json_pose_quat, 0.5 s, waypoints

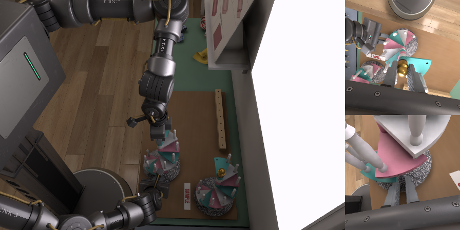R 459 84 34, -9 69 -71, 99 14 0, 14. L 449 151 256, 0 0 -100, -30 95 0, 23. Base. Camera 651 -323 1140, -17 54 -82, 96 29 -1
{"right": {"position": [0.459, 0.084, 0.034], "rotation": [0.284, -0.608, -0.698, -0.249], "gripper": 0.014}, "left": {"position": [0.449, 0.151, 0.256], "rotation": [0.001, -0.154, 0.988, 0.000], "gripper": 0.023}, "base": [0.000, 0.000, 0.000]}

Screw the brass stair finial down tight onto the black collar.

{"right": {"position": [0.458, 0.084, 0.028], "rotation": [0.285, -0.605, -0.702, -0.244]}, "left": {"position": [0.450, 0.151, 0.255], "rotation": [0.001, -0.023, 1.000, 0.000], "gripper": 0.000}, "base": [0.000, 0.000, -0.001]}
